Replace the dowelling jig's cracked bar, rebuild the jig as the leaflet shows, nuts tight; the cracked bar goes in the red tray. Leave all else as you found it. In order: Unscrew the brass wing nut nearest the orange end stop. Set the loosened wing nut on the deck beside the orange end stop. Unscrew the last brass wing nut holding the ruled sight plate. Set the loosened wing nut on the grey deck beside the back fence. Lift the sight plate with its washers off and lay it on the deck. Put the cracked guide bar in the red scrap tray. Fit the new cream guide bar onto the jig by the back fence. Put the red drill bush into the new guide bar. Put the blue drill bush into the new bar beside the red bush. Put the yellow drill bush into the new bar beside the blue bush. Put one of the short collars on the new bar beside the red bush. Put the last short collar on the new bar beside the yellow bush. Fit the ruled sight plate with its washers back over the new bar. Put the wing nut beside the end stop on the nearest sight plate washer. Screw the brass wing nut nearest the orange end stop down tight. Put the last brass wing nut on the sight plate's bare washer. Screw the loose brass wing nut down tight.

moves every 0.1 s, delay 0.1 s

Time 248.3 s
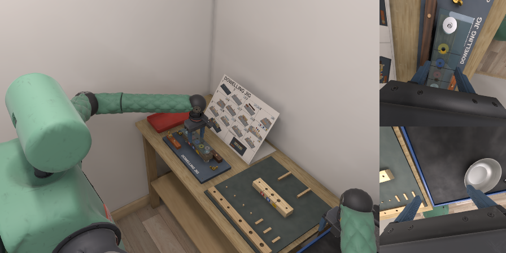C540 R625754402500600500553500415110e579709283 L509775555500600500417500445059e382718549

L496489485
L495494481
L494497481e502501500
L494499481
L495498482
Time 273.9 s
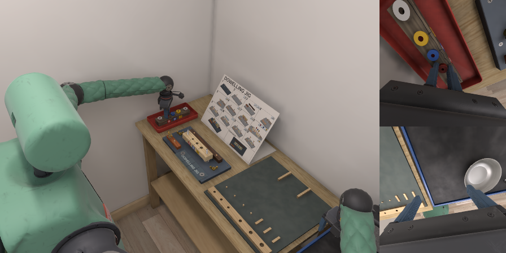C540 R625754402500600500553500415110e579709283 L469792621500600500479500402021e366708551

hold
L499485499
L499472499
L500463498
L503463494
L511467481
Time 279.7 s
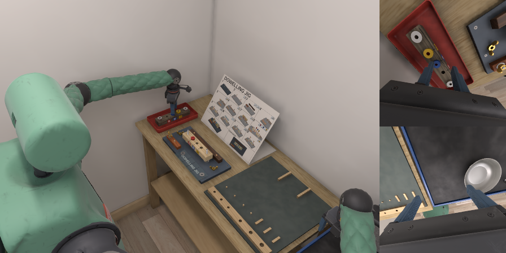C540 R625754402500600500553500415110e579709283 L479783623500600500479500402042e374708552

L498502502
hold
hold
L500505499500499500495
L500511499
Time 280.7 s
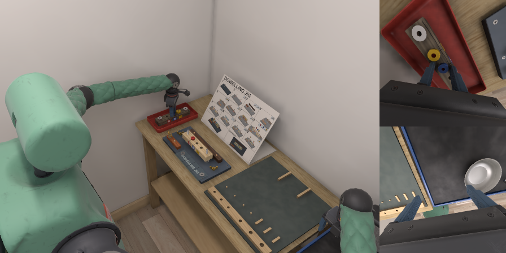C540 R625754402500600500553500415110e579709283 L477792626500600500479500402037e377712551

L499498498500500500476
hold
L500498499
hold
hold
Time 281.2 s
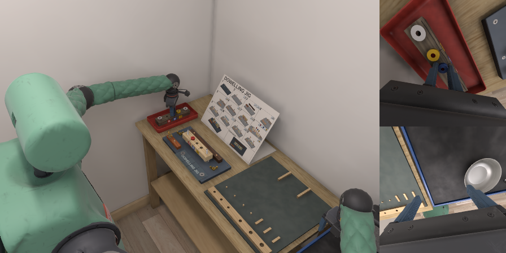C540 R625754402500600500553500415110e579709283 L477792626500600500479500402023e377712551

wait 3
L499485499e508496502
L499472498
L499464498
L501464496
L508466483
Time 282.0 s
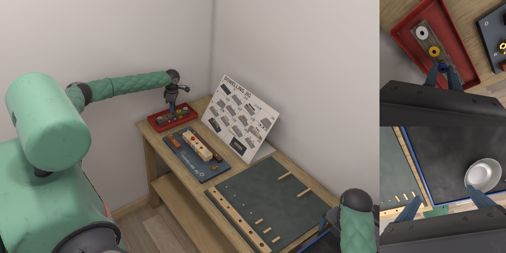C540 R625754402500600500553500415110e579709283 L477784626500600500479500402024e375707552

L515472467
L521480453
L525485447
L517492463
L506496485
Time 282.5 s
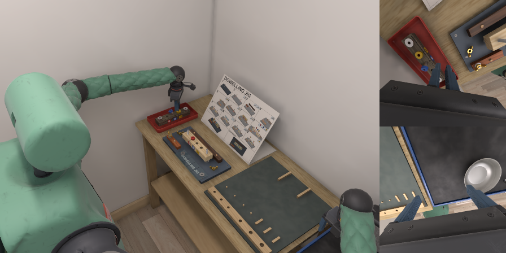C540 R625754401500600500553500415110e579709283 L486771608500600500479500402013e371705552

hold
L499498499500500500507
L496499504
L490501513500500500511
L484504523
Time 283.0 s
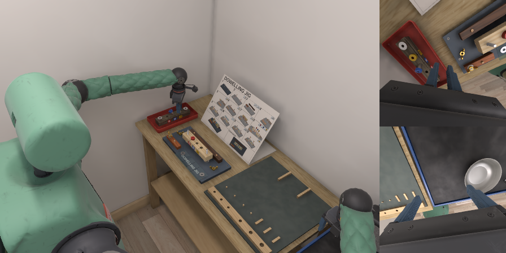C540 R625754402500600500553500415110e579709283 L486771606500600500479500402029e371705552

L480507530500501500509
L478509533
L477510534500501500503
L481512527
L487515517
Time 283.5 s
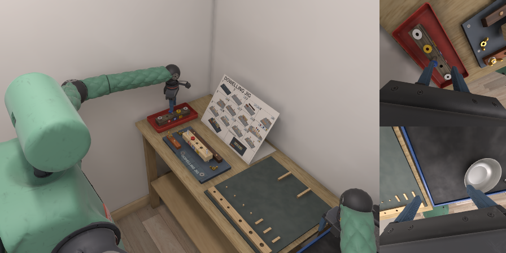C540 R625754402500600500553500415110e579709283 L477775621500600499478499402042e371705552

L493513508
hold
L499499499501500500500
hold
hold
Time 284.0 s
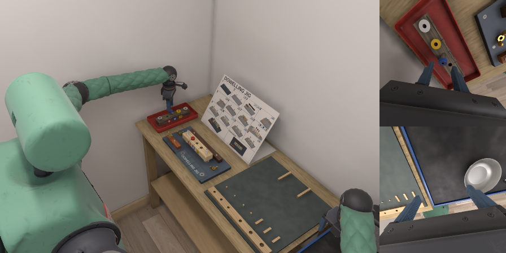C540 R625754402500600500553500415110e579709283 L474781627500600500478500403042e372707552

hold
hold
L499497499
L499497499
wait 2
L500507499500500500495
L500515499
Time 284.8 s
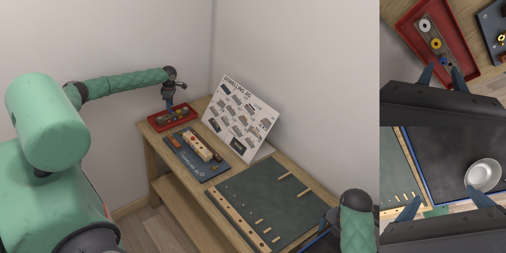C540 R625754402500600500553500415110e579709283 L473781627500600500478500403042e372707552

L500517498
L500512498
L499506498
L499501499
hold
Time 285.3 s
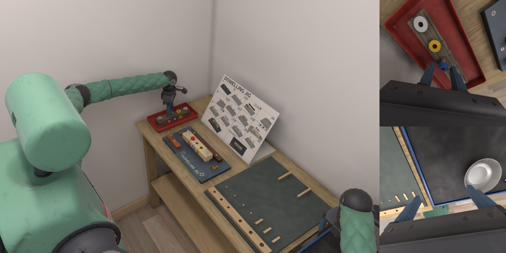C540 R625754402500600500553500415110e579709283 L473788627500600500478500403037e373710551

hold
L499498498500500500476
hold
hold
hold
hold
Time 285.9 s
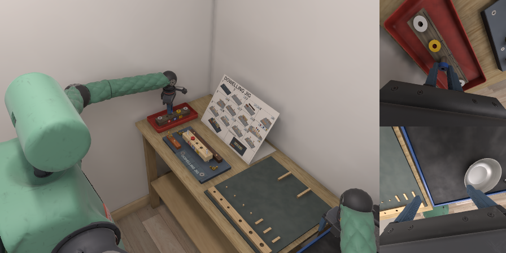C540 R625754402500600500553500415110e579709283 L473788627500600500478500403022e373710551

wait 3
L496491500
L493483500
L494474500
L498469497e503489504
L505467488501500503500e507491504
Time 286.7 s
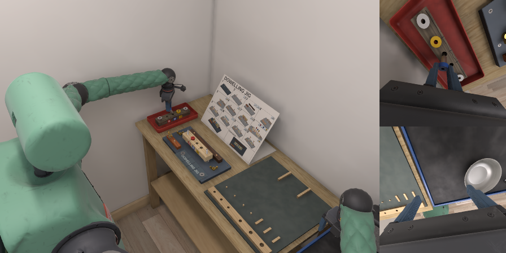C540 R625754402500600500553500415110e579709283 L472783627500600500478500403022e371707551

L513469475502500507500
L520478462503500511500
L524485454503500514500
L526490448503500515500
L527490448503500515500
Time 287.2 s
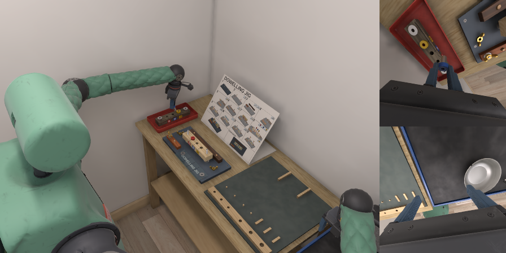C540 R625754401500600500553500415110e579710283 L479771613485599504478500403022e374704553

L526490449503500515500
L526490449503500515500e546507500
L527492447502500513500e545496502
L527493448502500510500e544482505
L528496447501500507500e544475506
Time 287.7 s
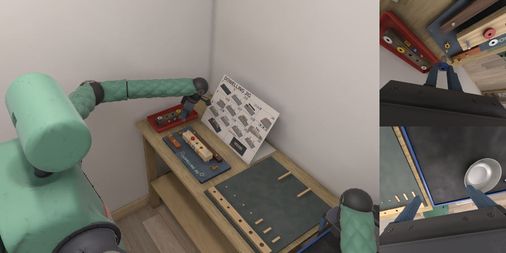C540 R625754402500600500553500415110e579709283 L493767586460591510477500403022e391706554

L527498448501500505500e545473505
L526504450500499504500e546476502
L523510456500499503500e545481499
L515518470500500502500e536495496
L507521485
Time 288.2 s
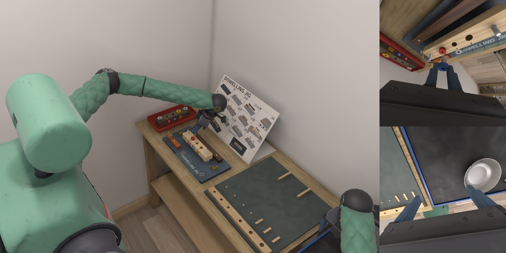C540 R625754401500600500553500415110e579709283 L508770558450586512477500403022e413692556

L501514495
L499504499
hold
hold
L499499499
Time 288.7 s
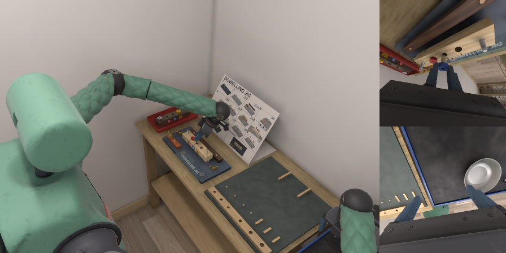C540 R625754401500600500553500415110e579709283 L509775556450586512477500403022e414693555

L499501499
L499503500500500499500
L499504500
L499504500
L499503499
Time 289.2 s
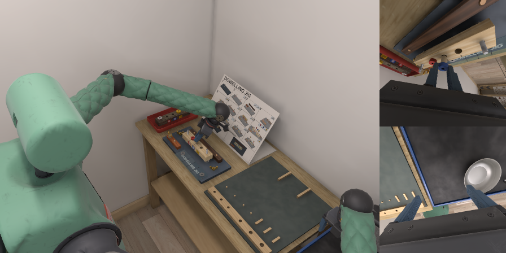C540 R625754401500600500553500415110e579709283 L509777556451586512477500403022e414694555

L500504499
L500504499
L499504499
L499504499
L499505499
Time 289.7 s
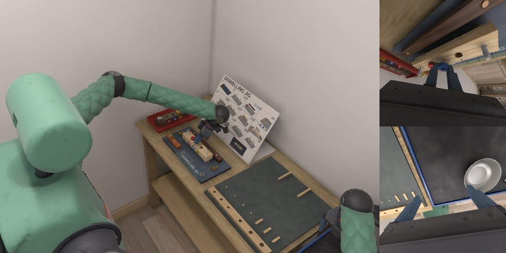C540 R625754401500600500553500415110e579709283 L509780556451586512477500403022e414696555

L499504499
L499503499
L499501499500499499511
hold
L499498500500500500500
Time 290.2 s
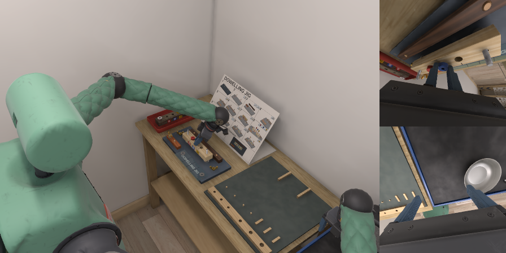C540 R625754401500600500553500415110e579709283 L509782556451587511478500402030e414697554

hold
hold
hold
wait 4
L502490499497500488500
L504481499495500476500
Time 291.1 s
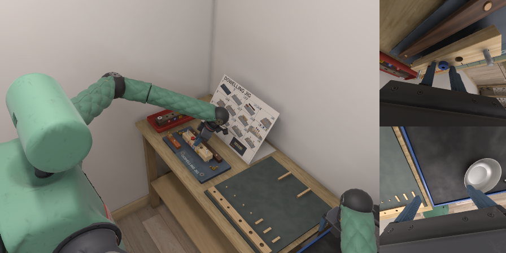C540 R625754401500600500553500415110e579709283 L510782556453587511478500403033e411696555

L502475505494500470500
L500475512493500470500e451489505
L494481528494500478500
L488487544497500486500
L483495553498500493500
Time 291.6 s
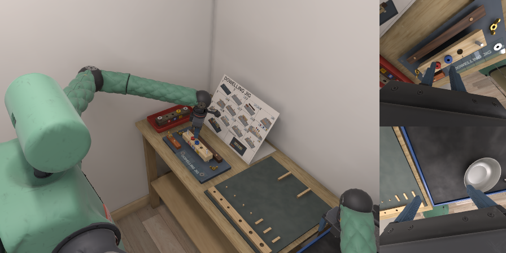C540 R625753401500600500553500415110e578709283 L510772562494600502477500403033e389691557

L481498554
L479502555e499499500
L478505554501499500505e503500500
L478508553e507503500
L479511552501499500508e512507500
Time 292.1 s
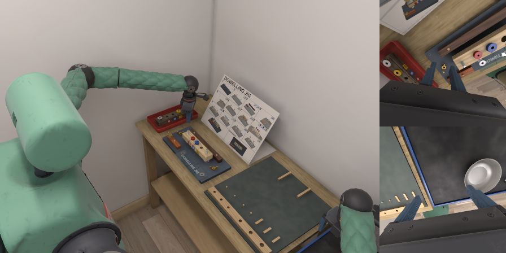C540 R625754402500600500553500415110e579709283 L499773594500600500478500402033e380689557

L480513553e516509500
L480514552501500500503e519510500
L481514551e522511499
L482513548501499500500e526512499
L486513535
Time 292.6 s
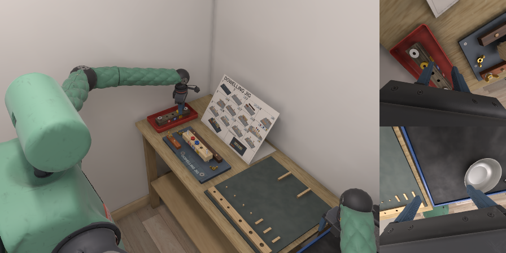C540 R625754402500600500553500415110e579709283 L489781620500600500478500402044e383691557

L491514521
L496508509
hold
hold
hold
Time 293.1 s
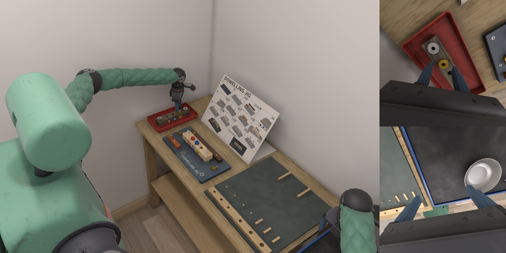C540 R625754402500600500553500415110e579709283 L485787632500600500479500402044e388694557

hold
hold
hold
L500498498
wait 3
L500504498500500500495
L500510498
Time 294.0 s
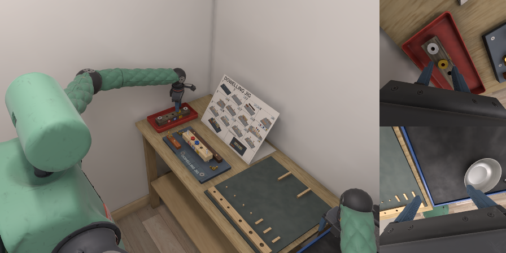C540 R625754402500600500553500415110e579709283 L485787631500600500479500402044e388694557

L500511498
L500507499
L499503499
L499500499
hold
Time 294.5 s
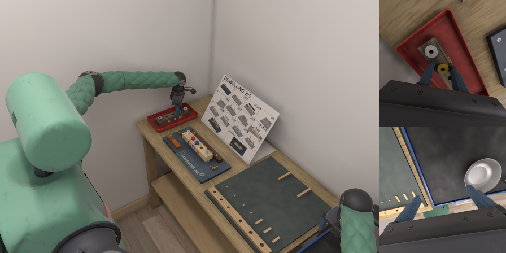C540 R625754402500600500553500415110e579709283 L485792631500600500479500402039e390697556

L500498498500500500477
hold
hold
hold
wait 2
L499485499
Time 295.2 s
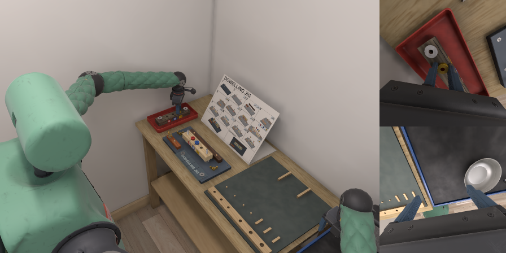C540 R625754402500600500553500415110e579709283 L486792631500600500479500402025e390697556

L499473499
L499464499
L501464495e503489502
L506467482e501489502
L511472469e498492501
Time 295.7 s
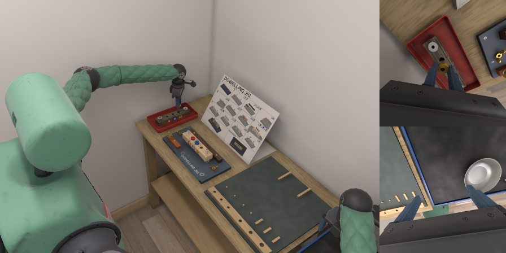C540 R625754402500600500553500415110e579709283 L486778630500600500479500402025e386692557

L517479454e499495501
L520485445
L521487442
L522488440
L521489441
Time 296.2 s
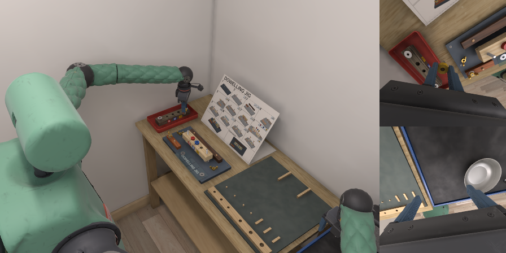C540 R625754402500600500553500415110e579709283 L497769601500600501479501402025e379687558

L521491440e513501501
L522493439
L522495441
L522499440
L521500441
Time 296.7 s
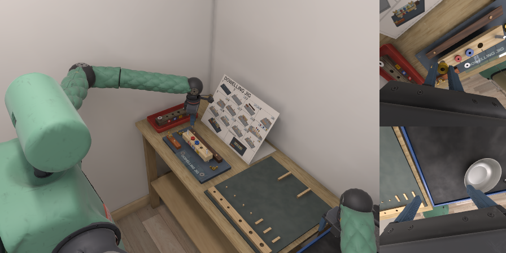C540 R625754402500600500553500415110e579709283 L507767573500600501479500402025e382688558

L521504442e527511499
L519509447e528510499
L513516464
L506521481
L501514494
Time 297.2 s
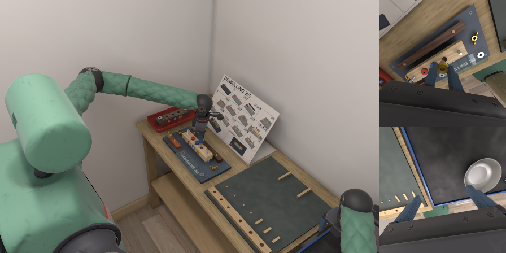C540 R625754401500600500553500415110e579710284 L516773548500600500479500402025e391692557

hold
hold
L499498499
hold
L500500499
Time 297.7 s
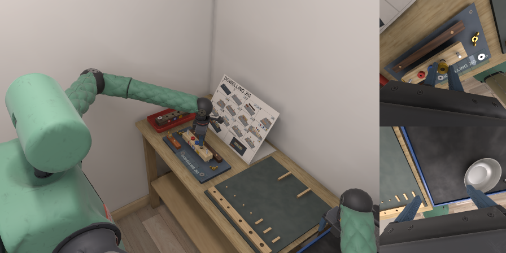C540 R625754401500600500553500415110e579709283 L516775548500600500479500402025e392694557

L499502499
L499503499
L499503499
L499504499
L499504499
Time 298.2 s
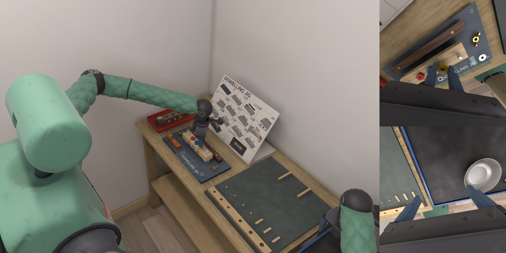C540 R625754402500600500553500415110e579709283 L516777548500600500479500402025e392695557

L499504499
L499504499
L499504499
L499504499
L499504499
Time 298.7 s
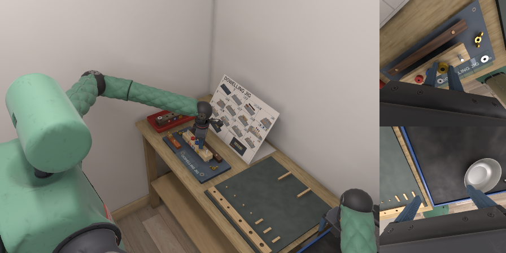C540 R625754401500600500553500415110e579709283 L516781548500600500479500402025e393696556

L500504499
L500503499
L499501499
L499499499500500499513
hold
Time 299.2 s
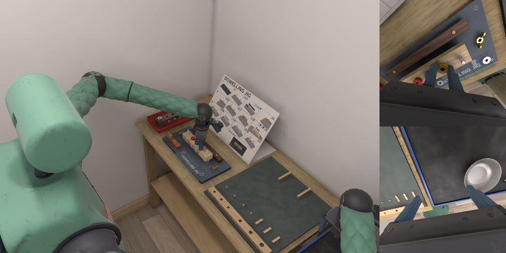C540 R625754402500600500553500415110e579709283 L516783548500600500479500402025e393697556

hold
hold
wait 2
L498484501
L494471506
L482469520
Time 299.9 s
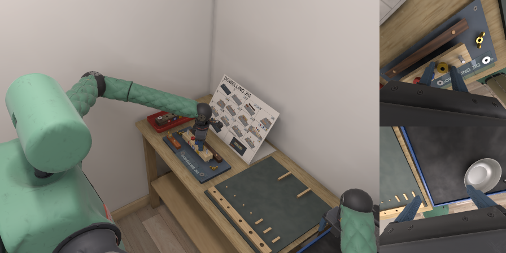C540 R625754402500600500553500415110e579710283 L516781548500600500479500402038e392696556

L469479534e478486502
L460487545e472486501
L457495549e471490499
L457500548e473493498
L457502549501500501503e478494498
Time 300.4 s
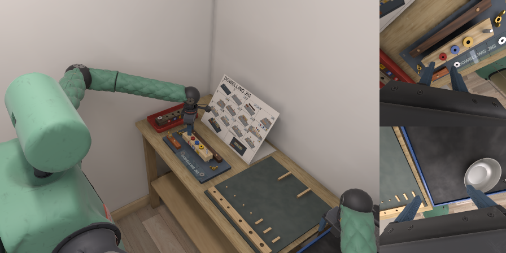C540 R625754401500600500553500415110e579709283 L498772569501600500479500402038e372687557

L457506549e482495498
L458510548500500500504
L458512547
L459513546
L458513548
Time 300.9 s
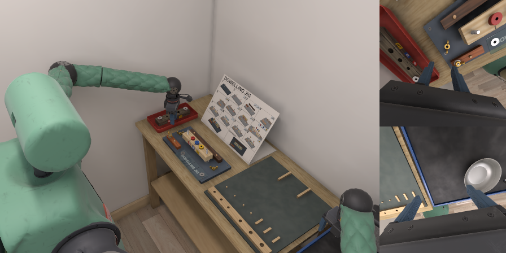C540 R625754402500600500553500415110e579709283 L476777595500600499479499402042e360684555

L460514545
L469515534501500500503
L480515522
L491509509
L497502502
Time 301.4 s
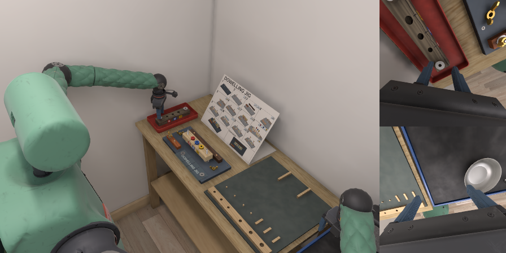C540 R625754402500600500553500415110e579709283 L460785614500600500479500402045e357685554

hold
hold
L499504498500500500494
L499510499e514505503
L500511499e513506502
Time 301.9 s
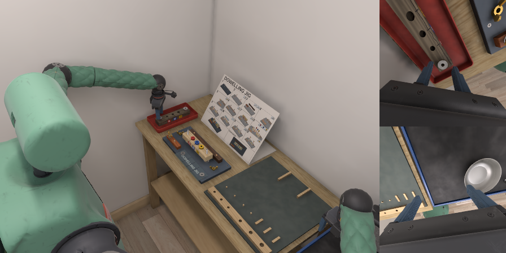C540 R625754402500600500553500415110e579709283 L459787615500600500479500402045e357686554

L500507499
L499504498
hold
L500499498
L500498499500500500476
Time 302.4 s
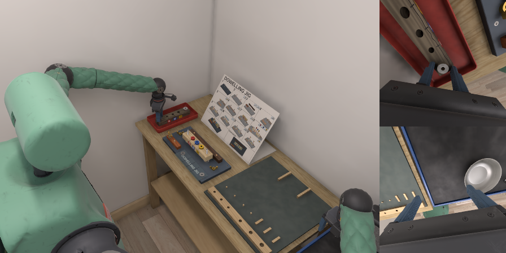C540 R625754402500600500553500415110e579709283 L459792615500600500479500402039e358687554

L500498499
hold
hold
hold
hold
L503485495
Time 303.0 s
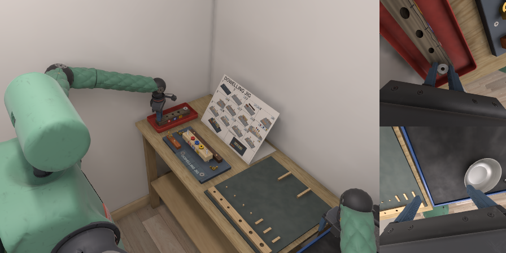C540 R625754402500600500553500415110e579709283 L459792615500600500479500402025e359687554

L508473490
L520470478
L532474465
L540478458
L543480455e527503506
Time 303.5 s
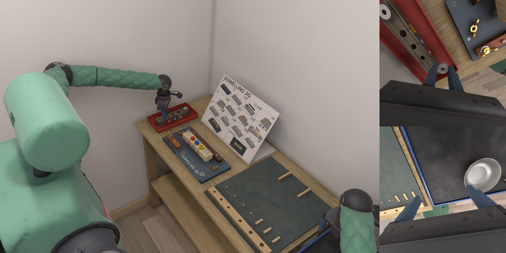C540 R625754401500600500553500415110e579709283 L472779602500600500479500402025e360685555

L543482456500500500500
L542482456
L540486456
L539489457
L529499468
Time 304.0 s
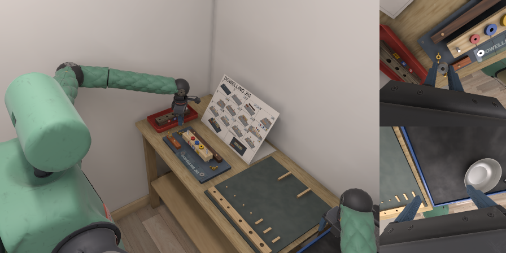C540 R625754402500600500553500415110e579709284 L492772581500600500479500402025e369686556

L519508480
L508508490
hold
hold
hold
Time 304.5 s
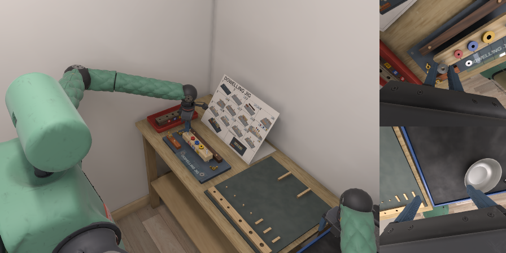C540 R625754402500600500553500415110e579709284 L499775574500600500479500402025e376690557

hold
L500499498
L500500499
L499502499
L499503499
